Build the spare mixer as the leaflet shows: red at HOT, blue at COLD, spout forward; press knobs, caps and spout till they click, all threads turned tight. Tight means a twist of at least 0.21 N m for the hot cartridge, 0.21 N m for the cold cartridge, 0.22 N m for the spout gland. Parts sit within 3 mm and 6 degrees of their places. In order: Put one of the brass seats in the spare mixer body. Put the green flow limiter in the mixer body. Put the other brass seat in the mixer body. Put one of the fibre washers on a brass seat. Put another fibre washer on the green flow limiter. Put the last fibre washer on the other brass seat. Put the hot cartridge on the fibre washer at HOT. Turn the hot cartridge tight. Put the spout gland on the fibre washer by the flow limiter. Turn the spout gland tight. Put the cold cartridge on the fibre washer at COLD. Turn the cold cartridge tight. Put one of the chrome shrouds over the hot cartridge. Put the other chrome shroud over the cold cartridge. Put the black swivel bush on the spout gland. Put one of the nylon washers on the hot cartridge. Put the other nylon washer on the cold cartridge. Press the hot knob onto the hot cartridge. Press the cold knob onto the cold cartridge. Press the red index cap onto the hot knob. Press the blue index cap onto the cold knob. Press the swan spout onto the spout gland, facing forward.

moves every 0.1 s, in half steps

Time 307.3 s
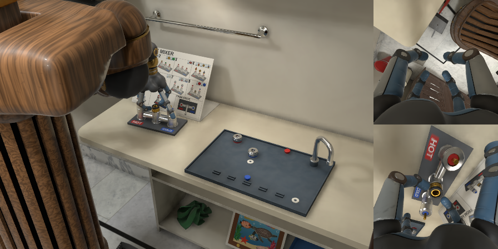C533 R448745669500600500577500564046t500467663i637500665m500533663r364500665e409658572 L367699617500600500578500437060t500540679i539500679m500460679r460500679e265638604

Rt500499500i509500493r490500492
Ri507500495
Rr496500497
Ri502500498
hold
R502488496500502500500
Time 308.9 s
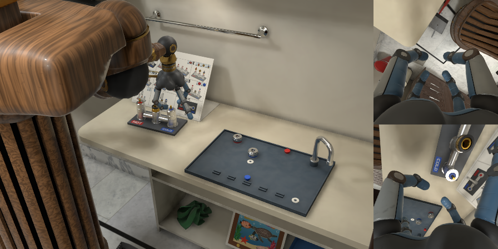C533 R473731643500600501584500554047t500467663i646500658m500533663r354500658e401660566 L367699617500600500578500437060t500540679i539500679m500460679r460500679e265638604

R575510418497510500500e513522494
R575512418497508500500e516520497
R577512417497508500500e519522498
R577512417500510500500e523524500
R575510418500508500500e526524500
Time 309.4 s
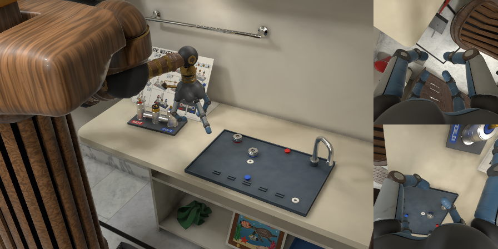C533 R493734621500600501589500546047t500467663i646500658m500533663r354500658e404666565 L367699617500600500578500437060t500540679i539500679m500460679r460500679e265638604

R574514417497508500500e531526500
R574514420497508500500e535524502
R574514420499508498500e539524504
R574514420500508500500e541524506
R574514420500510500500e546524506
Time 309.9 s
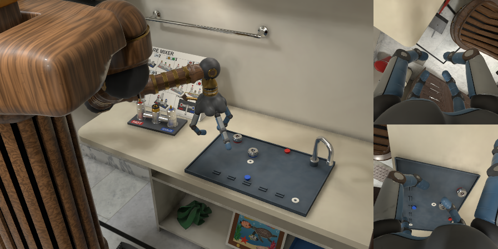C533 R513739599500600501592500539047t500467663i646500658m500533663r354500658e414673565 L367699617500600500578500437060t500540679i539500679m500460679r460500679e265638603

R574514420499510498500e551524505
R574514420499508498500e553522506
R575514418500508500500
R574514420500508500500
R574514420499508498500
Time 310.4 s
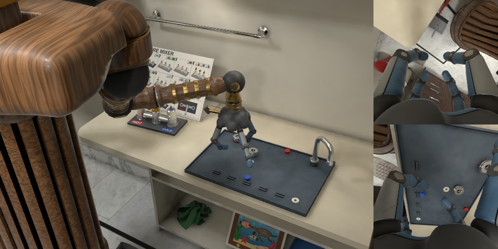C533 R534743578500600500595500532047t500467663i646500658m500533663r354500658e429679567 L367699617500600500578500437060t500540679i539500679m500460679r460500679e265638603

R574514420499510498500
R574514420500510500500e571516502
R573516418500508500500e572514500
R574516420500508500500e574516496
R574516420502508499500e578516491
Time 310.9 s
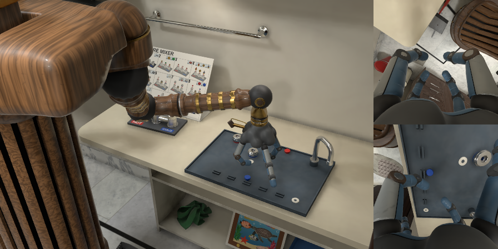C533 R554747556499600500597501524047t500467663i646500658m500533663r354500658e449684566 L367699617500600500578500437060t500540679i539500679m500460679r460500679e265638603

R574514420500508497500e578514488
R574514420499508498500e578512485
R574516420499508498500e581512483
R569518423500508497500e577508481
R564516430500508497500
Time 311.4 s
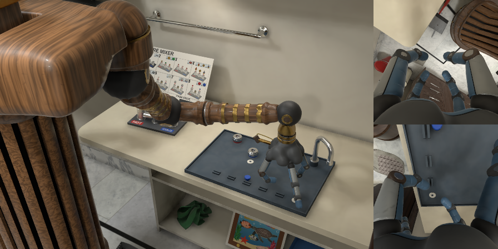C533 R573751535499600500599501517047t500467663i646500658m500533663r354500658e472687562 L367699617500600500578500437060t500540679i539500679m500460679r460500679e265638603

R553514442502508499500
R540512454
R526510471500502497500
R513510484
R505508493499502498500
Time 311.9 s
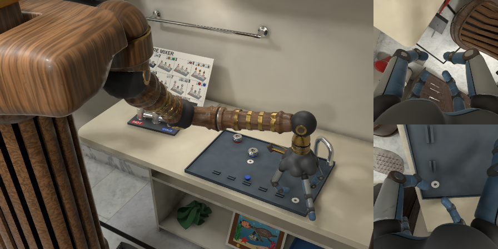C533 R582755526500600500599500513047t500467663i646500658m500533663r354500658e483689558 L368699617500600500578500437060t500540679i539500679m500460679r460500679e265638603

R500504497
R499502498
hold
hold
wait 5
R500510497t500504500m500495500
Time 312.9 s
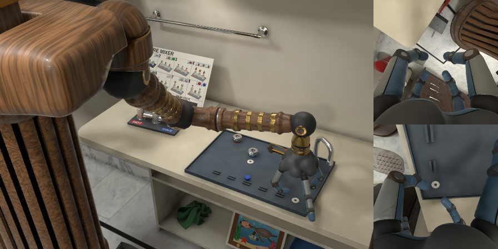C533 R581755526500600500599500513047t500467663i646500658m500533663r354500658e483689558 L367699617500600500578500437060t500540679i539500679m500460679r460500679e265638603

R500522497
R500530497m500495500
R500530497t500502500
R500528497t500503499i499500501m500498499r501500501
R500524497t500502500i501500500m499500500r500500499e500502497
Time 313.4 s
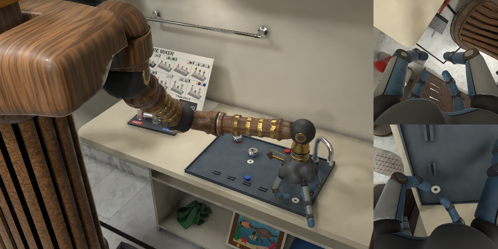C533 R581763526500600500599500513036t500472663i645500658m500528663r354500658e482691555 L367699617500600500578500437060t500540679i539500679m500460679r460500679e265638603

R500518497r500500499
R500512500r499500499
R500506497
R500502497m501500500
hold
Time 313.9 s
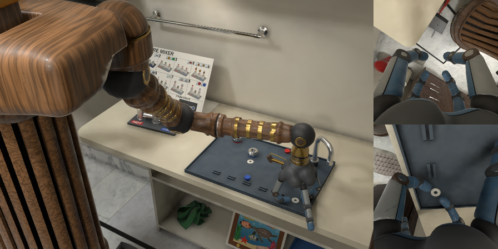C533 R582766526500600500599500513035t500473663i646500657m500528663r354500657e482691555 L367699617500600500578500437060t500540679i539500679m500460679r460500679e265638603

hold
R500502497t500505500m500495500
Rt500511500m500489500
R500502497t500512500m500488500
Rt500507500m500492500
Rt500501499i497500502m500497498r502500502
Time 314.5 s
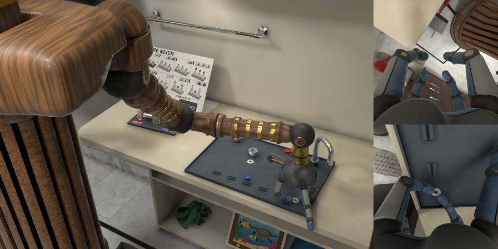C533 R582765526500600500599500513017t500483664i646500657m500519664r354500657e482691555 L367699617500600500578500437060t500540679i539500679m500460679r460500679e265638603

Rt500503497i493500506m500495496r507500506
Ri492500506r507500506
Rt500504498i492500506m500494497r508500506
Ri492500506r508500506
Ri492500506r508500506
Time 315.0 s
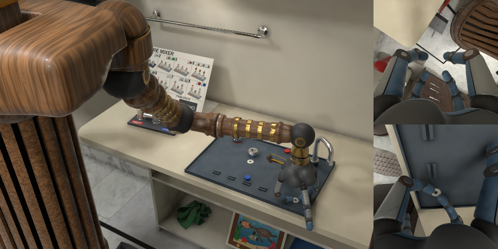C533 R582766526500600500599500513017t500483663i637500664m500519663r365500666e482691555 L367699617500600500578500437060t500540679i539500679m500460679r460500679e265638603

Ri492500505r508500505
R500496497i492500505r508500505
R501490494500498500500i492500505r507500504
R502482496500496500500i492500505r508500504
R497474500498494501500i493500504
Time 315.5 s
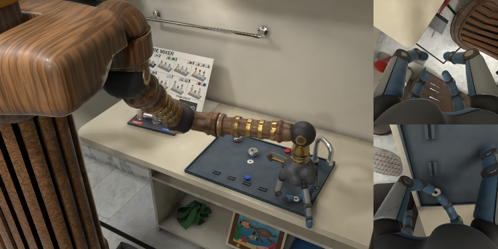C533 R582763526500600501599500515017t500483663i628500670m500519663r377500673e482691555 L368699617500600500578500437060t500540679i539500679m500460679r460500679e265638603

R486470511498492501500i494500504
R475472523500490500500i495500503
R457476542500488500500e451496519
R443480557500486500500e434496520
R432482568500484500500e421498517
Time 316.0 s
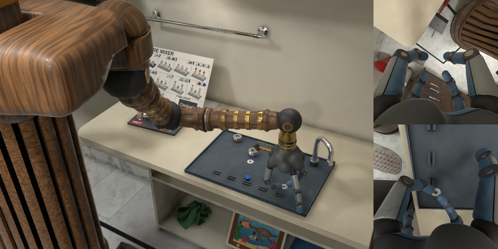C533 R571756536501600500597499526017t500483663i622500674m500519663r379500674e472691559 L367699617500600500578500437060t500540679i539500679m500460679r460500679e265638603

R427482572500482500500e419498514
R426482573500482503500e419496511
R426484573500482503500e424492508
R427484575500480503500e425490506
R426484573500480503500e427490505
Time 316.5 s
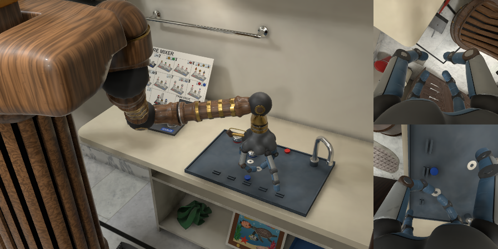C533 R550751557501600500590499543017t500483663i622500674m500519663r379500674e448690561 L367699617500600500578500437060t500540679i539500679m500460679r460500679e265638603

R426486573501482502500e430488503
R426486573501482502500e432486499
R426484573500482503500e436486498
R426484573500482503500e439484498
R427486575501482502500e443484497
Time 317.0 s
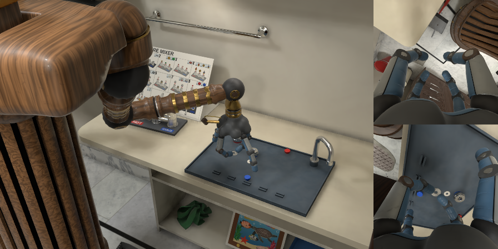C533 R529747578501600500582500558017t500483663i622500674m500519663r379500674e429687560 L367699617500600500578500437060t500540679i539500679m500460679r460500679e265638603

R427486575501480502500e447484494
R427484572501480502500e449482495
R427484572501482502500e453480497
R426486573500482500500e458482496
R426486573498482501500i499500501m501493496e461482496
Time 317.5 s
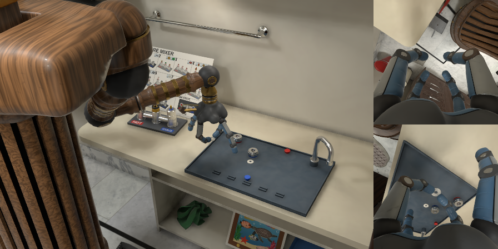C533 R509743599501600500570500572017t500483663i622500674m500519663r379500674e414682558 L367699617500600500578500437060t500540679i539500679m500460679r460500679e265638603

R426484573501482502500e466480499
R426484573501482502500e469478500
R426484573501480502500e472480500
R427484572501480502500e474478503
R427486572501482502500e477478506
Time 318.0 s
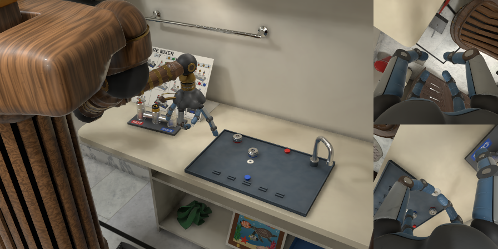C533 R488739620500600500556500583016t500483663i621500675m500519664r379500674e405677557 L367699617500600500578500437060t500540679i539500679m500460679r460500679e265638603

R427486572501482502500e482476507
R426486573501482502500e485476510
R426484573503482500500e486474511
R426484573503482500500e490474513
R426484573501482502500e495472517
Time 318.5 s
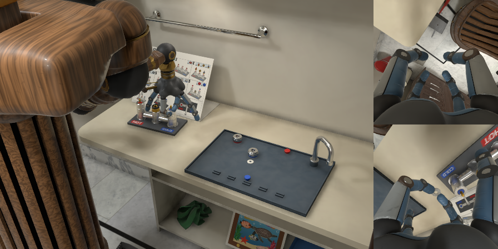C533 R467736641500600500541500591016t500483663i621500675m500519664r379500674e401670560 L367699617500600500578500437060t500540679i539500679m500460679r460500679e265638604

R427486572501480502500e501472520
R427486572503480500500e502470522
R427486572503482500500e506468526
R426486573503482500500e511466530
R426488573503482500500e519464533
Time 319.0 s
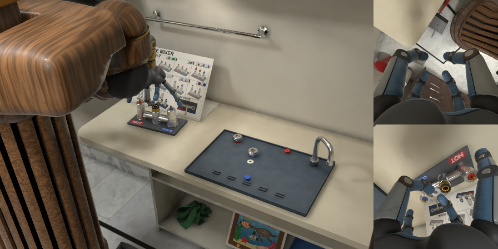C533 R446733661501600499524501597016t500483663i621500675m500519664r379500674e402662566 L367699617500600500578500437060t500540679i539500679m500460679r460500679e265638604

R427490572501482502500e526460535
R433494567501482502500
R441496558504484502500
R457506542504488502500
R472514525503492503500
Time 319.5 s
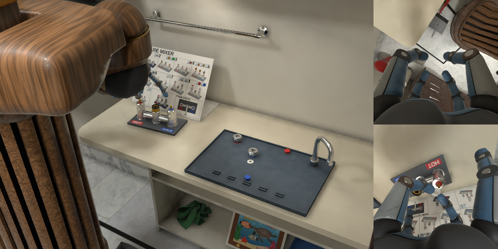C533 R430733677501600499510501600016t500483663i621500675m500519664r379500674e409653575 L367699617500600500578500437060t500540679i539500679m500460679r460500679e265638604

R489516512503496503500
R498514501503498500500
R502508496503498500500
hold
R502500496
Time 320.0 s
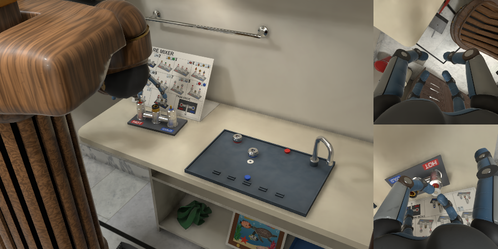C533 R429736679500600500508500600016t500483663i621500675m500519664r379500674e411653576 L367699617500600500578500437060t500540679i539500679m500460679r460500679e265638604

hold
hold
hold
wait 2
R501496494
hold
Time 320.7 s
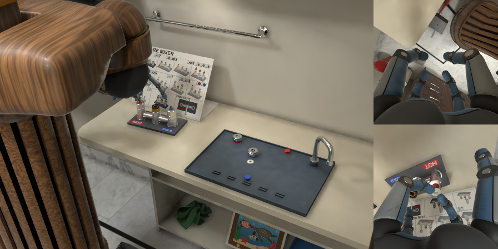C533 R429736678500600500508500600016t500483663i621500675m500519664r379500674e411653575 L367699617500600500578500437060t500540679i539500679m500460679r460500679e265638604

R502496496
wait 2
R502500496
R502504496
R502506496
R502508496
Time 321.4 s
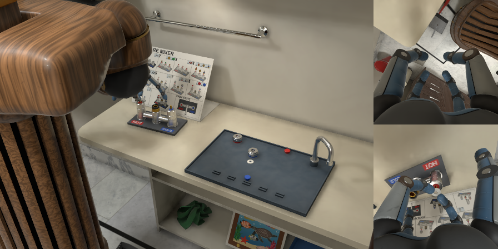C533 R430737678500600500508500600016t500483663i621500675m500519664r379500674e412654575 L367699617500600500578500437060t500540679i539500679m500460679r460500679e265638604

R500506497
R500506497
hold
R502502496
hold
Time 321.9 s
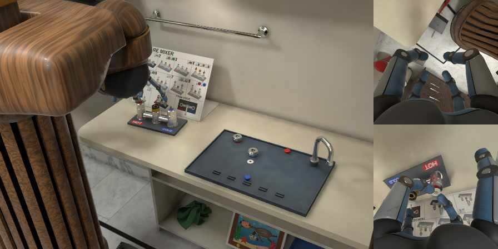C533 R430739678500600500508500600016t500483663i621500675m500519664r379500674e412654575 L367699617500600500578500437060t500540679i539500679m500460679r460500679e265638604

hold
hold
R500506497
R500514497
R502514496
R502508496
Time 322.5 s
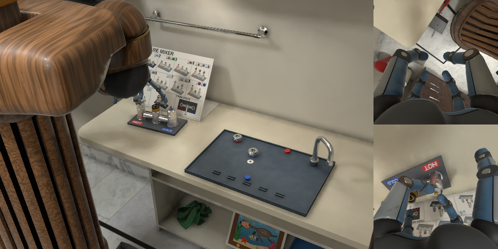C533 R430741678500600500508500600016t500483663i621500675m500519664r379500674e414655576 L367699617500600500578500437060t500540679i539500679m500460679r460500679e265638604

hold
R502500496
hold
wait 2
Rt500502499m501497498
Rt500501500m500499500
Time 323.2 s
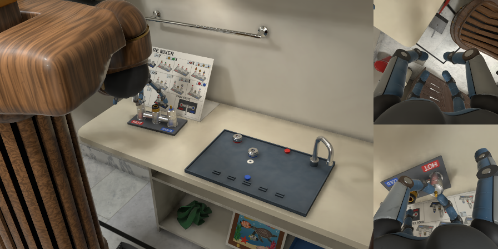C533 R430742678500600500508500600017t500483664i621500675m500519664r379500674e414656575 L367699617500600500578500437060t500540679i539500679m500460679r460500679e265638604

Rt500499500m500501500
Rt500498500m500502500
Rt500497500m500503500
Rt500494500i508500495m500506500r492500496
Rt500491499i516500490m500508499r486500492
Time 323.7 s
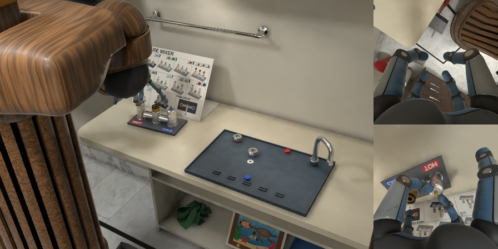C533 R430742678500600500508500600026t500477664i625500672m500523663r375500672e414656575 L367699617500600500578500437060t500540679i539500679m500460679r460500679e265638604

Rt500493499i516500489r484500490
Ri514500490r486500490
Ri510500492m500501500r489500492
Ri507500494r492500494
hold
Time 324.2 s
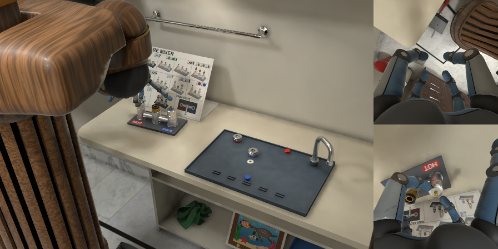C533 R430742678500600500508500600036t500472663i644500659m500528663r355500658e414656575 L367699617500600500578500437060t500540679i539500679m500460679r460500679e265638604

Ri502500498
Rr499500499
hold
R505492491500498500500i501500500
R512482483500496500500
R526480469500494500500e477504488
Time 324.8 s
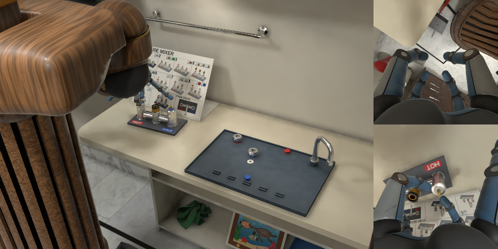C533 R432740676500600500506500600036t500472663i647500657m500528663r355500659e412656574 L367699617500600500578500437060t500540679i539500679m500460679r460500679e265638604

R544486449500492500500
R557492433500490500500
R568496425500488500500
R572498421499486498500e486540467
R574498420497486500500e493534472
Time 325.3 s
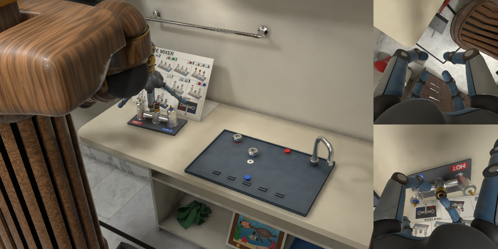C533 R448738658500600501494499600036t500472663i646500657m500528663r355500659e403666564 L367699617500600500578500437060t500540679i539500679m500460679r460500679e265638604

R572498421497488500500e498534476
R572500421497488500500e504536476
R574502420496488498500e510538477
R576502423499486498500e515536480
R578504424499486498500
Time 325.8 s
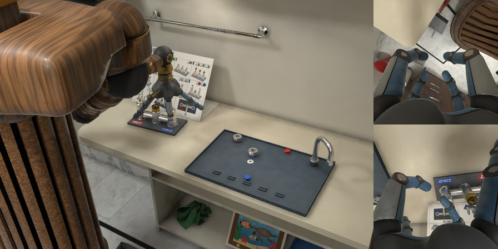C533 R468739637500600501482499598036t500472663i646500657m500528663r355500659e403676556 L367699617500600500578500437060t500540679i539500679m500460679r460500679e265638604

R580506427497488500500
R581506429497488500500
R583508430498488501500e533530494
R582510433500486500500e536526497
R584510435499486498500e543528496
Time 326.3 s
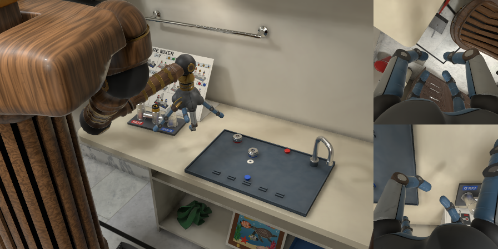C533 R491741618500600501469499595036t500472663i646500657m500528663r355500659e411686552 L367699617500600500578500437060t500540679i539500679m500460679r460500679e265638604

R586510438499488498500e549528497
R587514439500488500500e553526498
R589516441500488500500e555524501
R590516445500488500500e558524502
R592516446499488498500e561522502
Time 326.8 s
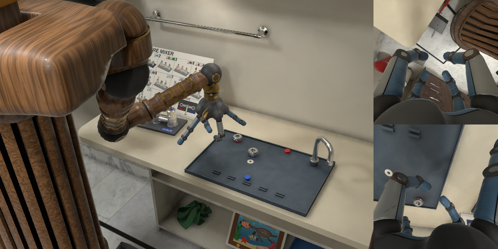C533 R515745603500600500458500591036t500472663i646500657m500528663r355500659e425694551 L367699617500600500578500437060t500540679i539500679m500460679r460500679e265638603

R591516447499486498500e562518501
R591518447500486500500e564516500
R589518448502488499500e564514500
R586520448502490499500e561514499
R579518454502490499500e558510499
